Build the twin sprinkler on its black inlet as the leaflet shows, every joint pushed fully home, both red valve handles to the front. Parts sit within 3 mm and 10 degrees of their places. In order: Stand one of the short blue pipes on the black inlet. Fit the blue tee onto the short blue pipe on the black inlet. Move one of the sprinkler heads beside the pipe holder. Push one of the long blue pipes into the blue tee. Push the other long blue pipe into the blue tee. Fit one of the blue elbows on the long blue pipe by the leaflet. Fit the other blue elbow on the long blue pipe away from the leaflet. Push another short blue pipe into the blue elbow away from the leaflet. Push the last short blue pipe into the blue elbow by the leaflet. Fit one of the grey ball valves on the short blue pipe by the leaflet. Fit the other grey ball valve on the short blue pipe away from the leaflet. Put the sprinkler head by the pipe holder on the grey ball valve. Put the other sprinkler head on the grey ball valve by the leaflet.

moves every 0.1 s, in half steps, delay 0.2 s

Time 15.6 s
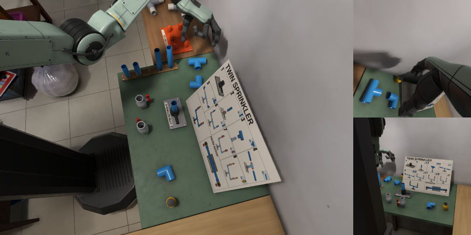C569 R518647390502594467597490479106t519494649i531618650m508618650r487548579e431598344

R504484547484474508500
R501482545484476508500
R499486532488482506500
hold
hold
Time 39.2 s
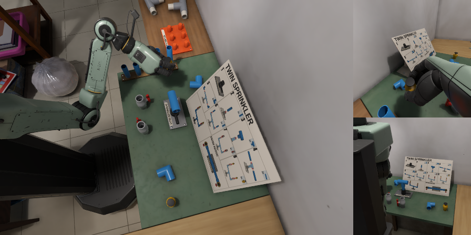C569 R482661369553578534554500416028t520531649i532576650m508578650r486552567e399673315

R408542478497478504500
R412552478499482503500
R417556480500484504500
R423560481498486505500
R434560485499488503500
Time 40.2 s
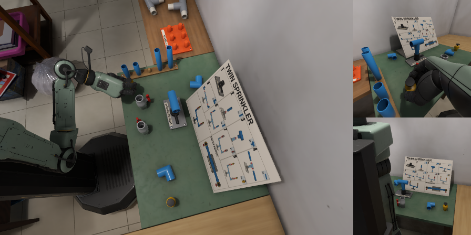C569 R439686360538580546577500436028t520531649i532576650m508578650r486552567e380678273

R500510500
hold
hold
hold
hold
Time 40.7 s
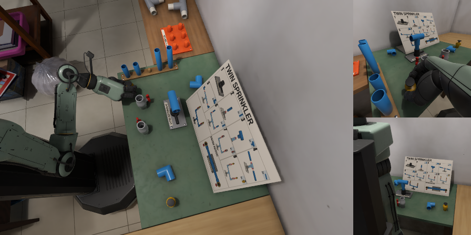C569 R438691360537581546578500437028t520531649i532576650m508578650r486552567e380678270

R500498500t502510498i498494498m500496499
R500496500t500502500i500498500m500499500
Rt500499500i500501500m500501500
hold
Rt500500499i500501500m500501500
Rt500499500i500501500m500501500
Rt500497500i500504500m500504500
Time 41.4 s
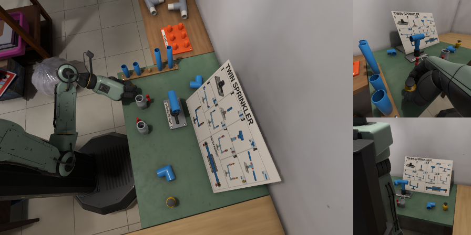C569 R438691360537581546578500437031t520528649i532578651m508579650r486552567e380678271

R499498498t500493500i500509499m500508500r500498504
R492484488t500492500i499512499m500509500r500499506
R485468479t500495500i499508500m500507500r500499507
R481460476504496498500t500499500r500499507
R485464479508492494500t500501500r500499506
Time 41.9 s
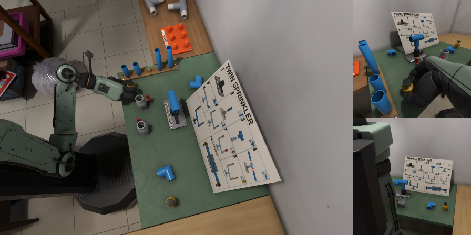C569 R438689359537581546578500437045t520523649i531586650m508587650r486550571e380678270

R488476481511486487500r500499504
R493484486517480485500r500499502
R495490489519478484500r500499501
R495494491517480485500
R497496495511488490500
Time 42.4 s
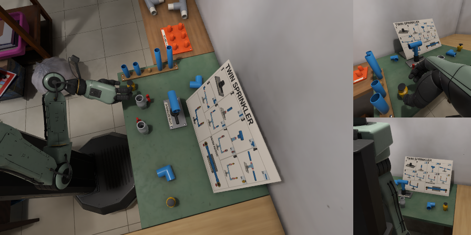C569 R434681354538573556584499446050t519522649i531590650m508590650r486549579e380675256

hold
hold
hold
hold
B499500500
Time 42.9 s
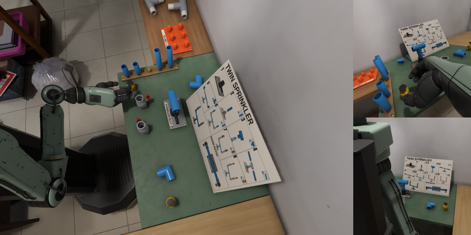C569 R433679353537566565588496454050t519522649i531590650m508590650r486548579e380671245

B492500500
B479500500
R495498498 B466500500
B457500500
B455500500
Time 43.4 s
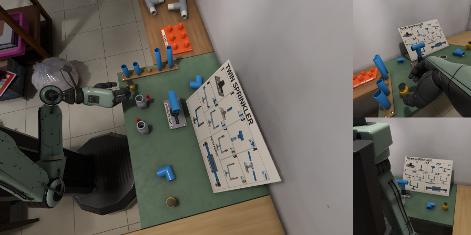C569 R430680352537566565589496454050t519522649i531590650m508590650r486548579e376671244

B460500500
B470500500
B484500500
hold
hold
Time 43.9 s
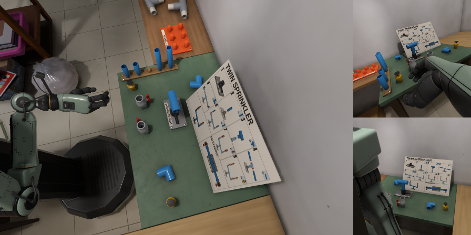C569 R408679345538566565588496453049t519522649i531590650m508590650r486548579e356671237

hold
hold
R499498503i500498500
R516492519504498500500
R534484536507494501500t500505499i500496499m500498499
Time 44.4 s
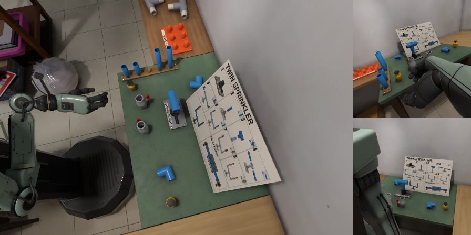C569 R407680345537566565588496453049t519522649i531590650m508590650r486548579e355671237

R545476549511494499500t500501500i500498500m500498500
R553470556515494499500t500502500i500498500m500499500
R564468559517494498500t500506500i500497500m500497500r500500498
R576466560518494495500t500499500i500500499m499500500r500500501
R583466556520496494500t500500501i500501500m500499500r500500501
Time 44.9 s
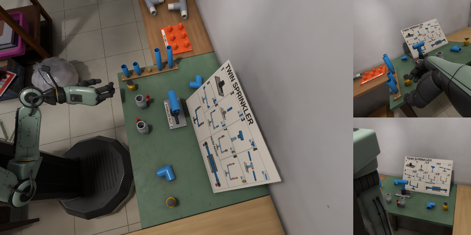C569 R416674356534560572591500458045t519524648i531587650m508589650r486548579e348674248

R586470550520498492500t500498500
R590478544522500491500
R595490536522502491500
R597508527520502490500
R593524519517502489500
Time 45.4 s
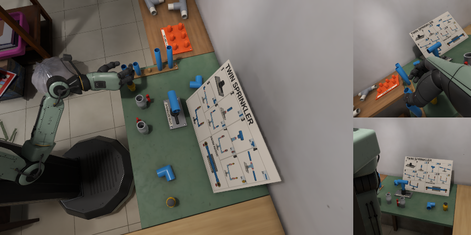C569 R439666372534544583592502462043t520525649i531587650m508587650r486548580e350678267

R580536511515504490500
R566540506512504492500
R549536508507502496500
R536530509504502498500
R519518506
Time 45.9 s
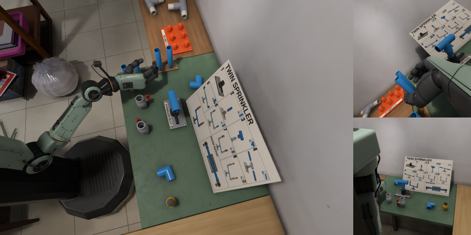C569 R463672377538528588592500461043t520525648i531587650m508587650r486548580e356679276

hold
hold
hold
hold
R506506512t500501500i500498500m500499500
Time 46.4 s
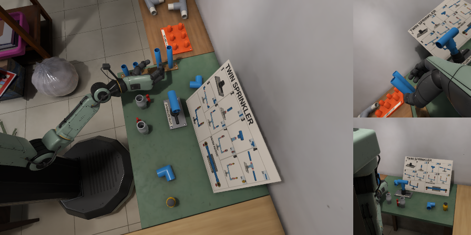C569 R468675378539526589592500460043t520525648i531587650m508587650r486548580e358679279

R513508525t500500501i500499500
R516508530t500504500i500497500m500498500r500500499
R514508531t500501500m500499500r501500500
R511508526i500499500m499500500
R508504520t500506499i500497499m500497499r500500499
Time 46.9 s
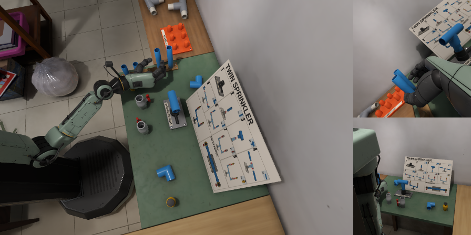C569 R470677383539526588592500460041t520526649i531585650m508586650r486548580e361679282

R504504512t500501500i500499500m500499500r499500500
R502500504t500502500i500498500
Rt500506499i500497500m500497500r500501498
Rt500499500i500501500m500501500r501500500
Rt500499500i500499500m500499500r500500501
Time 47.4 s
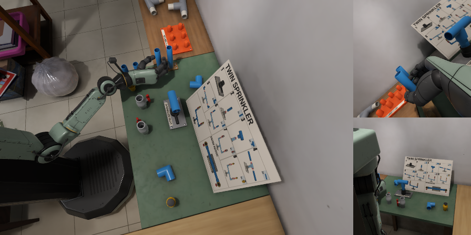C569 R472678388539526588592500460035t520529648i531583650m508584649r486548579e364678285

Rt500501501i500496500m500497501
hold
Ri500495500m500495500
Rt500505500i500495500m500494500
Rt500505500i500495500m500494500
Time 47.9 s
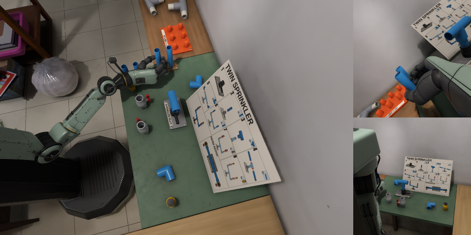C569 R472678387539526588592500460027t520533649i531577650m508581650r486548580e364678285

Rt499500500i500499500m500495500
Rt500504499i500497499m500498499
Rt501512496i499494498m500496497r500500497
Rt502521494i499491497m499493496r500500496
R500498500t502522493i498490497m499491496
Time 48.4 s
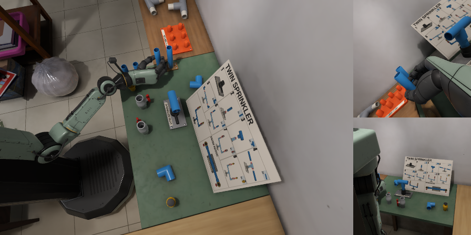C569 R472678387539526588592500460023t520533649i531575650m508575650r486548580e364678285

R500490500r500500496
R500478500t502520494
R500470500i499489497r500500497
R500466500r500501497
R500466500
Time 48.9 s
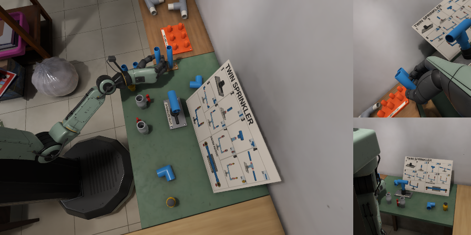C569 R472675387539526588592500460020t520536648i530575650m508576649r486548574e364678286

R500466500r500501497
R500480500
R500494500r500501497
hold
hold
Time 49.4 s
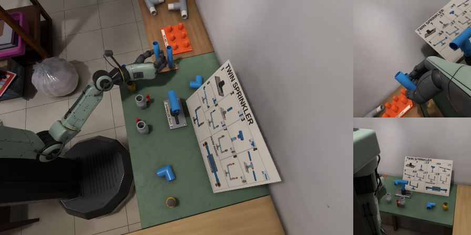C569 R472668387539526588592500460020t520536648i531574650m508576649r486550570e365678287

Ri498489496r500502499
hold
hold
R500480482488502495500
R501460463477504490500
R504446451471504488500
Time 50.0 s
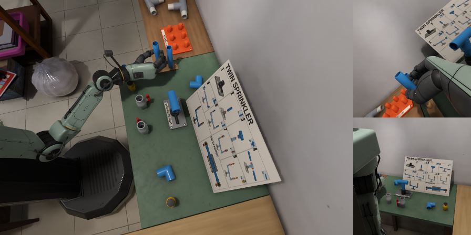C569 R472668387539527588592499460020t519536648i531574650m508576649r486552568e365678287

R508438442469504487500
R514434436467504488500
R517430433467504488500
R521430426465504489500
R524430425465504489500
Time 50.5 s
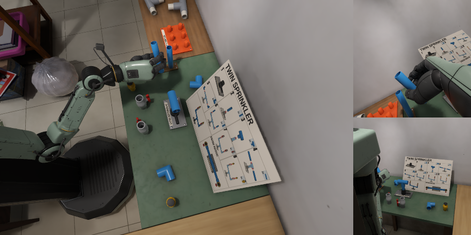C569 R475652371546546575589476460020t519536648i531574650m508576649r486552568e366678286

R527434421463504490500
R529440420461502491500
R530448419462502492500
R532454418463502494500
R530466419463502494500
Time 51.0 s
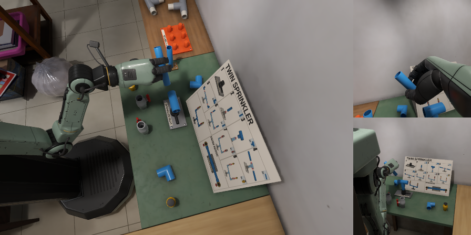C569 R482635348553565555584455470020t519536648i531574650m508576649r486552568e375676289

R530478419464502496500
R531494421462502497500
R529510425462500500500
R527530430462500500500
R524548434464500500500
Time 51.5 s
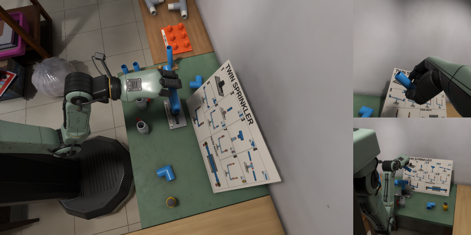C569 R491630324556578528582445488020t519536648i531574650m508576649r486552568e387673289

R521566440465498502500
R517578446465496502500
R513590455470498502500
R509592466474498502500
R503584476479498502500
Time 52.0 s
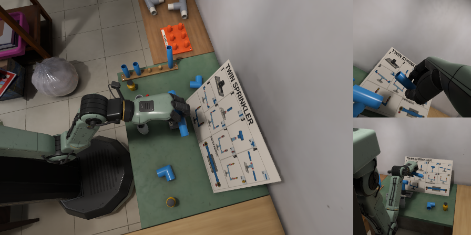C569 R497647306554584502583446509020t519536648i531574650m508576649r486552568e382675283

R501572484482498500500
R498552501487498500500
R496532513492498502500
R497516511
hold
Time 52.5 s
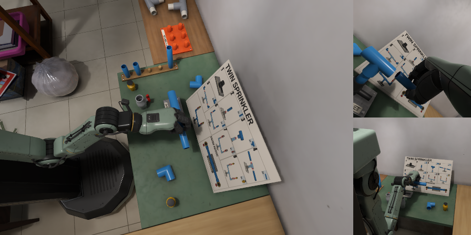C569 R497666301553584488584450520020t519536648i531574650m508576649r486552568e371678280

R498498501
hold
hold
hold
R501500506499502498500
R501498511497504499500
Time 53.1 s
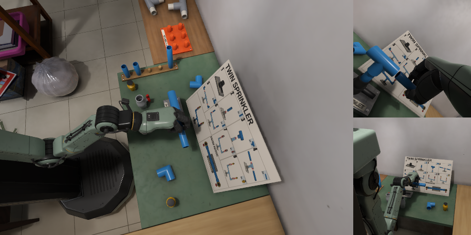C569 R497668302553584488584450521020t519536648i531574650m508576649r486552568e370678280

R499498512
R499500512
R497500513
R497500511
R496500506
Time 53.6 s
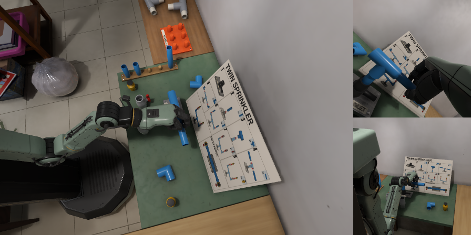C569 R497668305553584486584450520020t519536648i531574650m508576649r486552568e371678281

R499500503
hold
hold
hold
R496498506t504523493i497486496m500490497
R496500513t504524492i497486495m500489496
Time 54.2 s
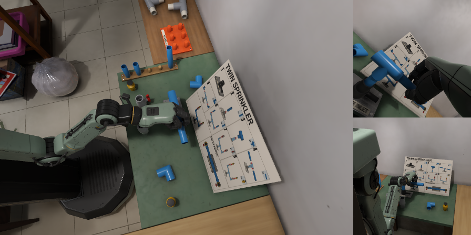C569 R496668306553584486584450520020t520536648i531574650m508575649r486552568e371678281

R495500516
R495500516500502500500
R495500516
R493500517
R494500514
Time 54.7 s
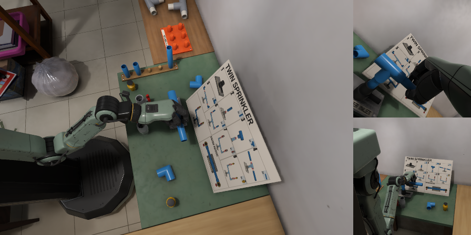C569 R496668309553584485585450519020t519536648i530574650m508575650r486552568e371678282

hold
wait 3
R497500504t503513497i500493498m500494498
R499500498t501500500i500499500m500499500
Rt500499500i500501500m500501500
hold
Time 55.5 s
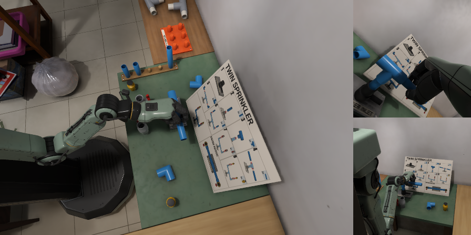C569 R495668310553584485584450519020t518536648i530574650m508575650r486552568e371678282

Rt500500499i500501500m500501500
Rt500499500m500501500
R499500498t500495500i499505500m500505500r500500501
R497498499t501492500i500510499m500510499r500498505
R488482502t501492500i501511499r500499506
R474464511t501495500i501507500m500506500r500499506
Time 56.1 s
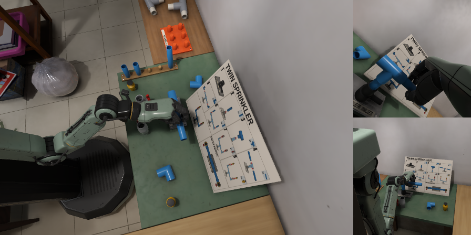C569 R495668310553584486584450519027t518533648i530577650m508579650r486552568e371678282

R462458522493500499500r500499506
R450464535488498499500r500498505
R441478551481494498500i500499500r500498504
R435492565472492499500m500499500
R434500577469490496500
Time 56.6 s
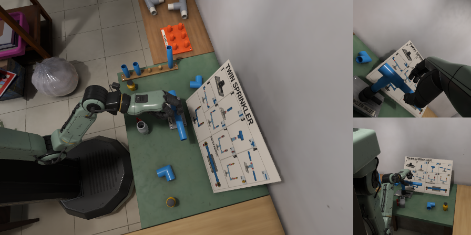C569 R487659315553583482584450522044t519525648i530588650m508588650r486550577e370678283

R437504582467490497500r500500501
R440506585465490498500
R447508588467490497500
R457510592467490497500
R466514592465488498500
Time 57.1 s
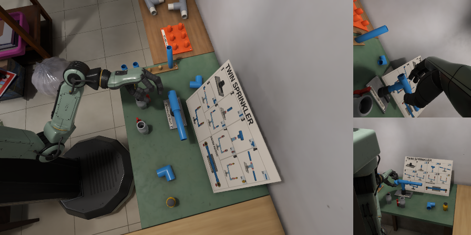C569 R469658334559572464580457543043t519525648i530587650m508587650r486548579e365678287

R476516593465488498500
R484520596467490497500
R496522597470490498500
R507526596470488498500
R517530595469488496500
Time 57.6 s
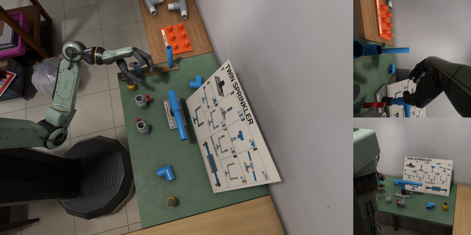C569 R461662360565555448573472562043t519525648i530587650m508587650r486549580e368675300

R525532593471490497500
R533532586474490498500
R537532580477490498500
R538530570481492498500
R538526557486492498500
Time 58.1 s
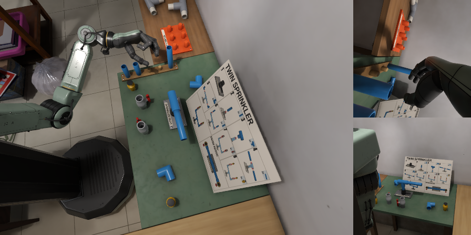C569 R467669385572536440567490574043t519525648i530587650m508587650r486549580e374668319

R535522538488492499500
R529518521493494499500
R516510510
hold
hold
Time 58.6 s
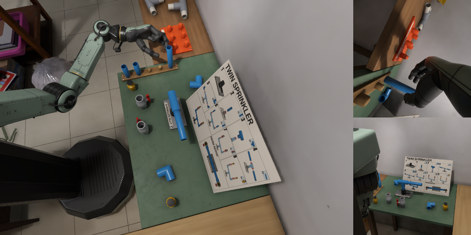C569 R476675399575525439563500578043t519525648i530587650m508587650r486549580e380660331

hold
hold
R513504491t500503500i500497500m500497500
R526508484t500502500i500499500m500499500
R528510481t501510499i500495499m500495499r500500498
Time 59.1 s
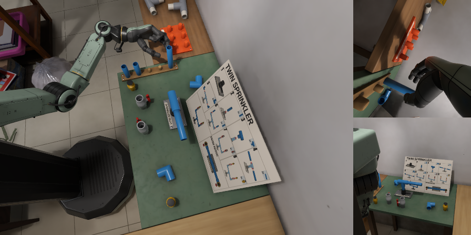C569 R477676399576526440562500578043t519525648i530587650m508587650r486549580e380660331

R526510480t500501500i500498500m500498500r501500500
R524508481t500502500
R520504485t500509498i500495499m499495498r500500498
R510502493t500500501i501500500m500499500r500500501
Rt500498501m500501501
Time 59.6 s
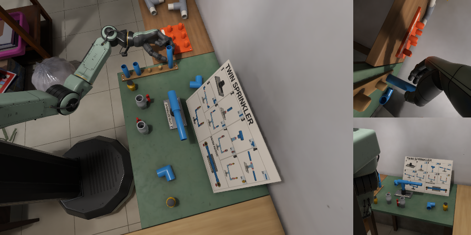C569 R484678394576526440562500578035t520530648i530583650m508583650r487548579e383661328

Ri500503501r500500502
R500500500
hold
hold
hold
Rt500503500i500499500m500498500
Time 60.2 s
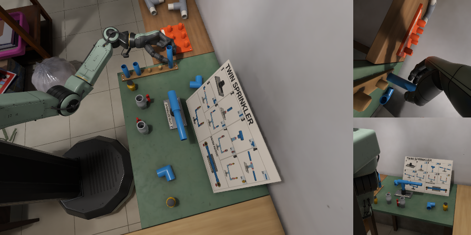C569 R485678394576526440562500578035t520529649i530583650m508583650r487548580e383661328

Rt500506500i500495500m500495500
Rt500506500m500494500
Rt500506500i500495500m500494500
Rt500505500i500495500m500494500
Rt500500499i500495500m500499500
Rt500503499i500499500m500497499
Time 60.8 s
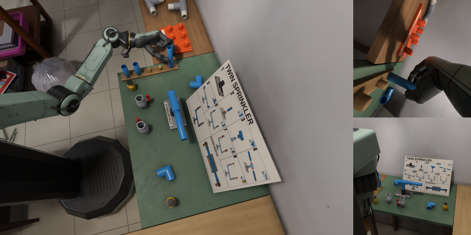C569 R485678394576526440562500578024t520535649i531578650m508577651r487548580e383661328

Rt501512496i499496498m500495497r500500498
Rt502520494i499493497m499491496r500500496
Rt502522494i499491497m499490496
Rr500500496
R500490500r500500497
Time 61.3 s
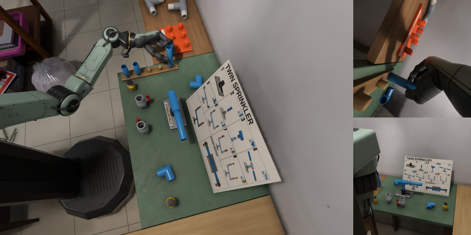C569 R485678394576526440562500578020t520537648i530577650m508576650r487549577e383661328

R500480500r500500497
R500472500r500500497
R500468500
R500464500i499490497r500501497
R500466500
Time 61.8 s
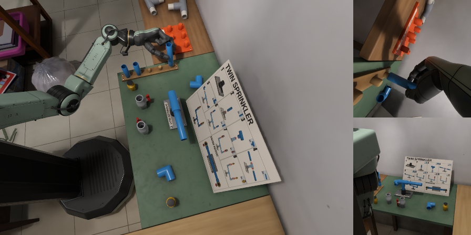C569 R485674394576526440562500578020t520537649i531577650m508576650r487549572e383661328

R500478500r500501497
R500492500
Rr500501498
hold
hold
R501494484512504505500r499501499
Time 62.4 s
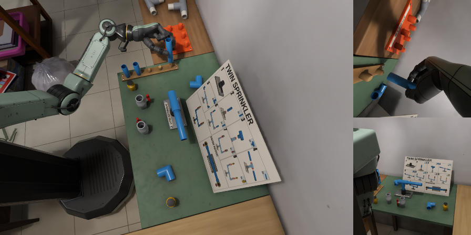C569 R485668394576526440562500578020t520537649i531577650m508576650r487550568e384660329

R502488470524506512500
R506486463531508516500
R506488463532508515500
R504490464532508515500
R503492467532510515500
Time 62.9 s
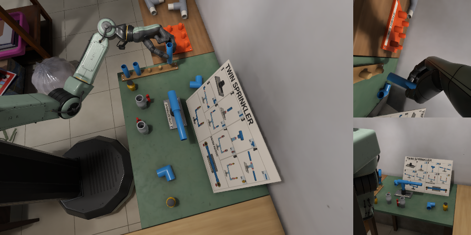C569 R486666387570544443566491575020t520537649i531577650m508576650r486551567e384662325

R505492466533510517500
R506492468533508517500
R505494470532508515500
R503496471532508515500
R503496471532508515500
